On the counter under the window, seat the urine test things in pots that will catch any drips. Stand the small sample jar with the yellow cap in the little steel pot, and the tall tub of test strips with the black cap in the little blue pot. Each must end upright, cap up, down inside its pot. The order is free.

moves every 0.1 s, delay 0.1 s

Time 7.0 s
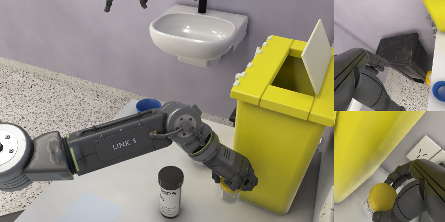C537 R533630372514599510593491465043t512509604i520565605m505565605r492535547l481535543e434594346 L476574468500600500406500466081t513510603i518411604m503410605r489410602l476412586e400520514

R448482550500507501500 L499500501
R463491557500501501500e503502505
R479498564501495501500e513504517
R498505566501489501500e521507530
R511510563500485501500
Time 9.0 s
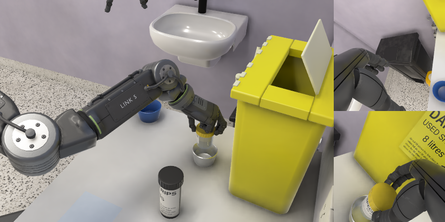C537 R528632412511599512598491482043t513509605i520565605m505564605r492536547l481535543e442598361 L476574468500600500406500466081t513510603i518411604m503410605r489410602l476412586e400520514

hold
hold
R500504500
R501510499501500501500
R502520499
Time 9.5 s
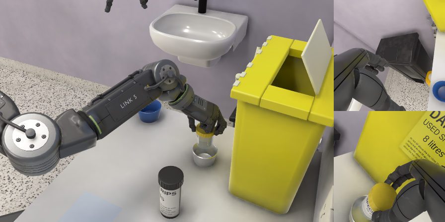C537 R528633412511599512598491482043t513509605i520565605m505564605r492536547l481535543e442598361 L476574468500600500406500466081t513510603i518411604m503410605r489410602l476412586e400520514

R501526499
R500528499
R499526500
R498521501t500513499
R498514501
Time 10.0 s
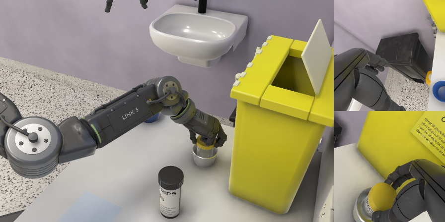C537 R529644412510599513598492482043t513509605i520565605m505564605r492536547l481535543e441603363 L476574468500600500406500466081t513510603i518411604m503410605r489410602l476412586e400520514

R498508500
R498504500t500510499i499495500m500496499
Rt500503500i500498500m500499500
R499501501t500499500i500501500m500501500
R499500501t500499500i500501500m500501500
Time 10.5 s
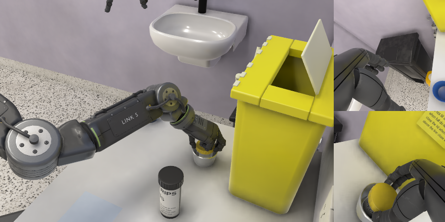C537 R529646412510599513598492482045t513508605i520566605m505565605r492536547l481535543e441604363 L476574468500600500406500466081t513510603i518411604m503410605r489410602l476412586e400520514

Rt500498500i500502500m500502500
Rt500498500i500503500m500503500
Rt500495500i500507500m500507500r500499501l500500501
Rt500490500i500512500m500512500
Rt500490500i500513500m500514500r500499504l501498504
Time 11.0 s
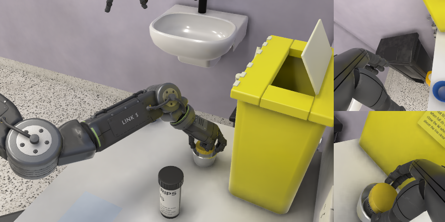C537 R529646412510599513598492482057t513503605i520573605m505572605r492535547l481535543e441604364 L476574468500600500406500466081t513510603i518411604m503410605r489410602l476412586e400520514

Rm500510500l500499503
Rr500499506l501498505
R498498500t500498500i500503500m500503500
R498493500i500502500r500499504l501499503
R498487500
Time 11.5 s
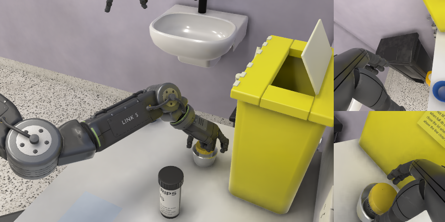C537 R529646412510599513598492482077t513495605i520584605m505583605r492534554l482533549e441603363 L476574468500600500406500466081t513510603i518411604m503410605r489410602l476412586e400520514

R496477497500499500500l500500501
R493469491499498500500e501486486
R485466479498494501500e494481472
R477466467497490502500
R470467457496486503500
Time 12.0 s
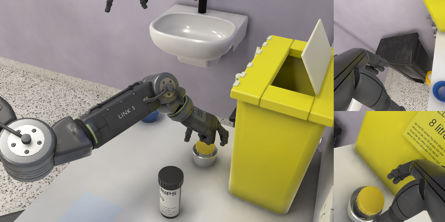C537 R525636407509599511599492487077t513494605i520584605m505584605r492534555l482533550e439598355 L476574468500600500406500466081t513510603i518411604m503410605r489410602l476412586e400520514

R467467453495484503500
R466467451494482504500
R467469451494482504500
R469473451494482504500
R471480451494484503500
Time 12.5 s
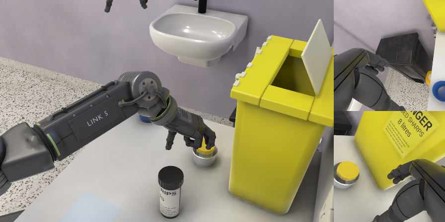C537 R513624387503600505599496510077t513494605i520584605m505584605r492534555l482533550e428586336 L476574468500600500406500466081t513510603i518411604m503410605r489410602l476412586e400520514

R475487456495486502500
R480495462496489502500
R486500473498492501500
R491504482499495501500
R494504491
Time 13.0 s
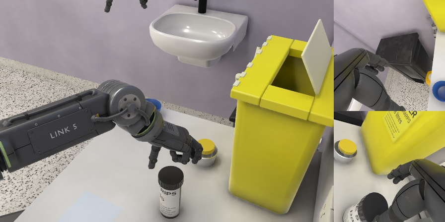C537 R506622373501600501597499524077t513494605i520584605m505584605r492534555l482533550e418576327 L476574468500600500406500466081t513510603i518411604m503410605r489410602l476412586e400520514

hold
hold
R498499500
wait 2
R499502501499500500500
R499506501
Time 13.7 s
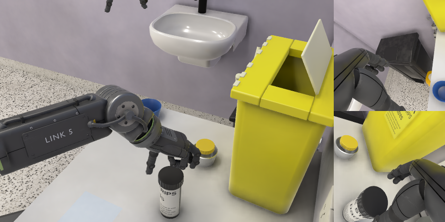C537 R505623372500600501597500525077t513494605i520584605m505584605r492534555l482533550e417575327 L476574468500600500406500466081t513510603i518411604m503410605r489410602l476412586e400520514

R500513501
R500517501t500502500i500497500m500497500
R499518501t500508500i500492500m500491500
R498517501t500511500i500488500m500488500
R498513500t500510500i500489500m500488500
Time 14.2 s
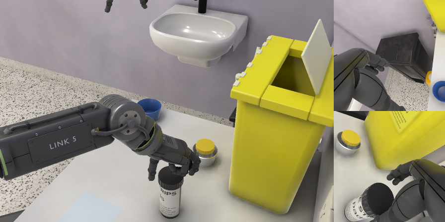C537 R505628372500600500597500525067t513499605i520579606m505579605r492534555l482533550e418577328 L476574468500600500406500466081t513510603i518411604m503410605r489410602l476412586e400520514

R498509500t500510500i500490500m500490500
Rt500503500i500496500m500495500
Rt500503500i500499500m500497500
R499501501t500503500i500498500
Rt500510499i499495499m500496499r500500498l500501498
Rt501515499i499492500m500493499l501500498
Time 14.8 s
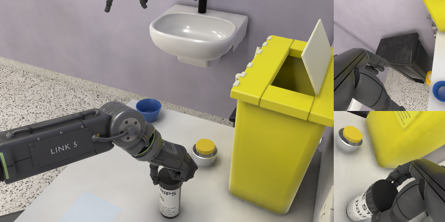C537 R505632372500600500597500525048t512508605i520569605m505568605r492534554l482533549e418578328 L476574468500600500406500466081t513510603i518411604m503410605r489410602l476412586e400520514

Rt501514499r500500497
Rt501516498i499491499m500491498l501500498
Rm500492499r500500498
Rr500500498l500500498
Rt502516498r500500498l500500498
hold
Rr500500498l500500498
R498499500
R498494500
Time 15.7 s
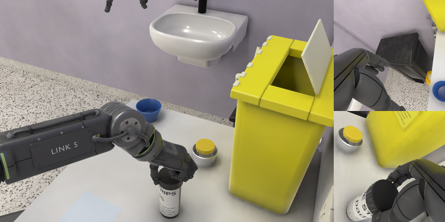C537 R505632372500600500597500525047t513508604i520568605m505567605r492534549l482533544e418578328 L476574468500600500406500466081t513510603i518411604m503410605r489410602l476412586e400520514

R498488502500499500500r499501499l500501499
R497482512500497500500
R494479525500495500500
R491480542500492500500
R489483555500489500500t500516498r500501499l500501500
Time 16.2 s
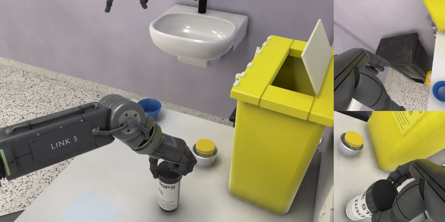C537 R505628374500600500596500528047t513508604i520568605m505567605r491534548l482534543e418577328 L476574468500600500406500466081t513510603i518411604m503410605r489410602l476412586e400520514

R487487564500487500500
R486488567500485500500e525518522
R485488568500484500500
R485487568500484500500
R485486569500483500500
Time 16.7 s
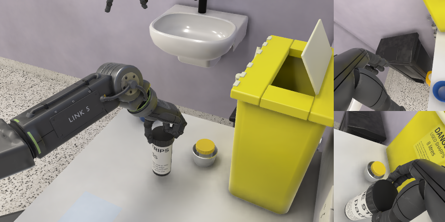C537 R500622401500600499589500546047t513508604i520568605m505567605r492535547l482535543e428585337 L476574468500600500406500466081t513510603i518411604m503410605r489410602l476412586e400520514

R486486569500483500500
R486486569500482500500
R486486569500483500500e531504541
R485487569501483500500e530495540
R485488569501484500500e529491541
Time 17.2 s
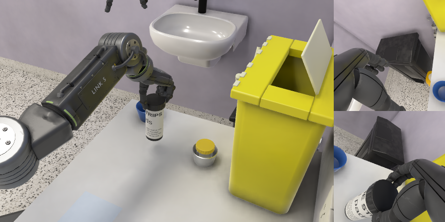C537 R496617425500600499577501564047t513508604i520568605m505567605r492535547l482535543e438590349 L476574468500600500406500466081t513510603i518411604m503410605r489410602l476412586e400520514

R485491567501485500500e526493543
R486494564500486500500e524491543
R488498555500488500500e519492538
R489500546500490500500
R492503533501493500500
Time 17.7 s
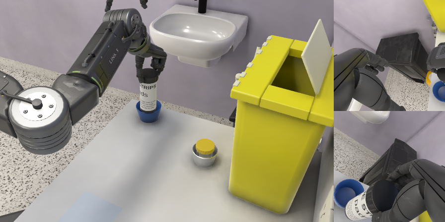C537 R490614453500600499561501579047t513508604i520568605m505567605r492535547l482535543e450586368 L476574468500600500406500466081t513510603i518411604m503410605r489410602l476412586e400520514

R494504522
R496503512
R497502506
hold
hold
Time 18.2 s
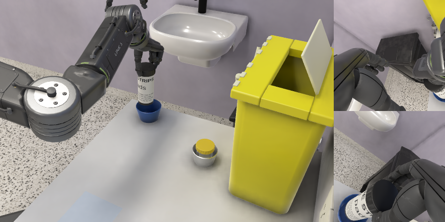C537 R489616460499600500557501582047t513508604i520568605m505567605r492535547l482535543e451587372 L476574468500600500406500466081t513510603i518411604m503410605r489410602l476412586e400520514

hold
R501504500500500499500
R502511500
R503521500
R502528500
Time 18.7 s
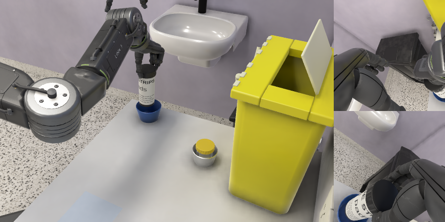C537 R489618460500600500558500582047t513508604i520568605m505567605r492535547l482535543e451587372 L476574468500600500406500466081t513510603i518411604m503410605r489410602l476412586e400520514

R500530500
R499527500
R499522501
R499516501
hold
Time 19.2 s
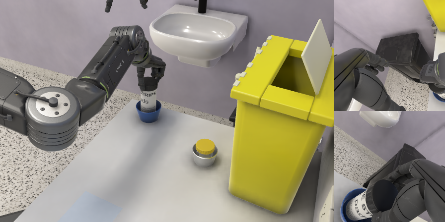C537 R490629460500600500557500582047t513508604i520568605m505567605r492535547l482535543e449593372 L476574468500600500406500466081t513510603i518411604m503410605r489410602l476412586e400520514

R498504500t500512499i500494499m500494498r500501499
R498502500t500504500i500498500m500498500r500501500
Rt500499500i500501500m500501500r500499500
Rt500499500i500502500m500502500r500499500
Rt500499500i500502500m500502500
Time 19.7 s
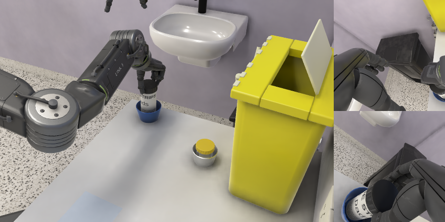C537 R490631460500600500557500582050t513506604i520570605m505568605r492535547l482535543e449593372 L476574468500600500406500466081t513510603i518411604m503410605r489410602l476412586e400520514

Rt500498500i500503500m500503500
Rt500495500i500505500m500507500r500500501l500500501
Rt500490500i500510500m500512500r500499503l500499503
Rt500489500i500510501m500514500
Rr500499505l501498503
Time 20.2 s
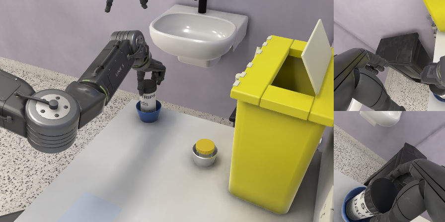C537 R490631460500600500557500582066t513499605i520578605m505578605r492534549l482534545e449594372 L476574468500600500406500466081t513510603i518411604m503410605r489410602l476412586e400520514

Ri500505500r500500504l501499503
Rt500498500i500504500m500503500
R499494501t500496499i500506498m500505500r500500503
R498486500l500500502
R497475496
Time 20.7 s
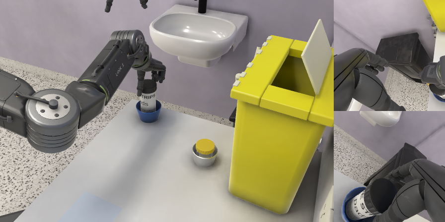C537 R490630460500600500557500582081t513491604i520586605m505588605r492534554l482533548e449593372 L476574468500600500406500466081t513510603i518411604m503410605r489410602l476412586e400520514

R496467488
R493467470
R490473453
R489479441e481483449
R488483439e476482446
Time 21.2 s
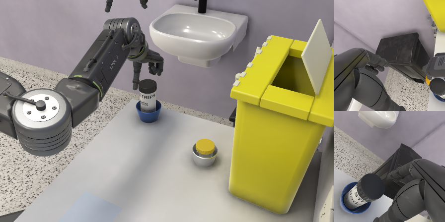C537 R488619448501600500558500582081t512490603i520585605m505590605r492534555l482533550e446588360 L476574468500600500406500466081t513510603i518411604m503410605r489410602l476412586e400520514

R489486444
R490487454
R492489466
R494492477
R496495486
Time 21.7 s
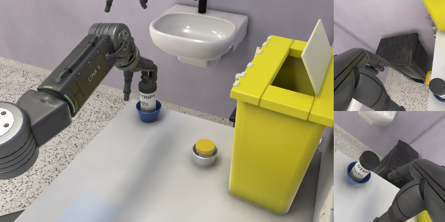C537 R485614431501600500558499582081t512490603i520585605m505590605r492534555l482533550e439583347 L476574468500600500406500466081t513510603i518411604m503410605r489410602l476412586e400520514

hold
hold
hold
hold
hold
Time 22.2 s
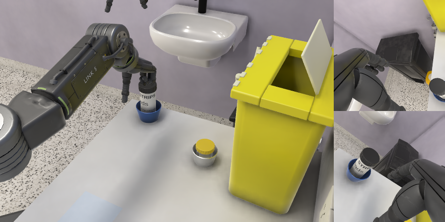C537 R484613428500600500558500582081t512490603i520585605m505590605r492534555l482533550e437581344 L476574468500600500406500466081t513510603i518411604m503410605r489410602l476412586e400520514

hold
hold
hold
hold
hold
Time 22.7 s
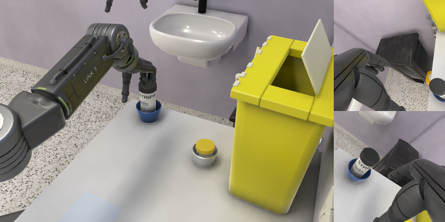C537 R484613428500600500558500582081t512490603i520585605m505590605r492534555l482533550e437581344 L476574468500600500406500466081t513510603i518411604m503410605r489410602l476412586e400520514

done
